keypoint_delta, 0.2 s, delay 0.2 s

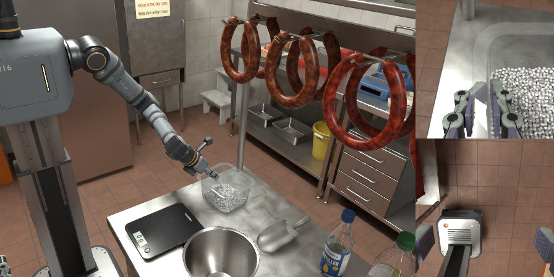R -427 583 376, 0 100 0, -83 0 -55, 106. L 34 753 1002, 54 75 38, 64 -8 -76, 12. Camera 823, 1 51 86, 100 -2 0

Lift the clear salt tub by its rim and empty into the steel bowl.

R500500500505500503497500498 L509462487491502510506500492
